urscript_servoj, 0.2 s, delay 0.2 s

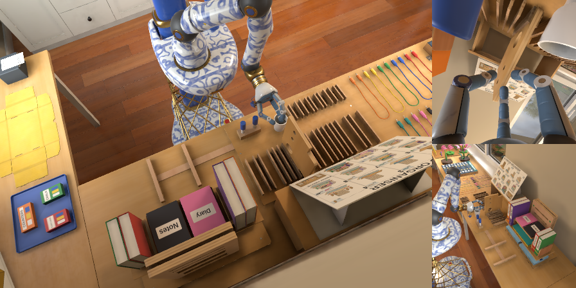R joints -39 49 7 141 44 -89 -82, 480 189 151, 98 0 -22, 1 100 8, 30, tips 0 -23 146, 20 11 147, -20 11 147. Torso joints 519. Base. Camera 929 -170 1129, -42 9 -90, 39 92 -9
servoj([-0.6861, 0.8635, 0.1291, 2.4628, 0.7690, -1.5504, -1.4341])
rq_move(202)
set_thumb([0.000, -0.023, 0.146])
set_index([0.020, 0.011, 0.147])
set_middle([-0.020, 0.011, 0.147])
set_torso([0.519])
set_base([0.000, 0.000, 0.0000])

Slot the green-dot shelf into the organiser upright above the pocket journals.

servoj([-0.7568, 0.9783, 0.1223, 2.3845, 0.8247, -1.6404, -1.4703])
set_thumb([0.000, -0.023, 0.147])
set_index([0.020, 0.012, 0.147])
set_middle([-0.020, 0.012, 0.147])
set_base([0.000, 0.000, -0.0002])
